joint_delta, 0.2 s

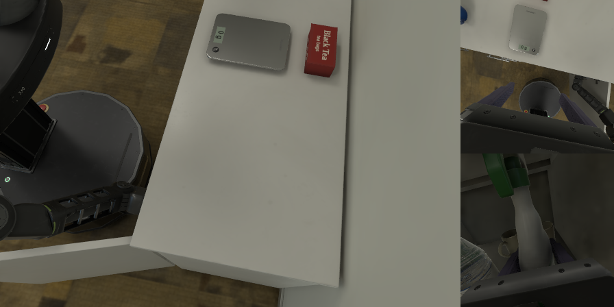R joints 56 108 28 74 -50 -56 -41, 631 -214 504, 97 -1 -26, -1 -100 0, 59. L joints -25 7 -5 102 -19 79 25, 438 146 1033, 0 0 -100, 0 -100 0, 110. Torso joints 484. Camera 694 -406 1438, -4 40 -91, 98 18 3

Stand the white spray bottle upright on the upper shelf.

R485517504457496511519484
